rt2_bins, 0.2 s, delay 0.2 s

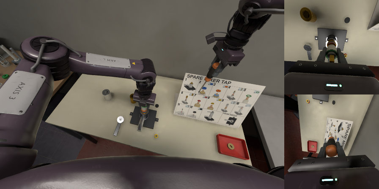R 501 -322 383, 0 0 -100, 100 2 0, 29. L 446 -14 155, 0 0 -100, -26 -97 0, 34. Base. Head 0 55. Camera 129 -1 734, 57 0 -82, 0 -100 0

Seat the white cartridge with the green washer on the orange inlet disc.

0 128 128 128 128 128 128 255 128 128 122 128 128 128 198 128 128 128 128 128
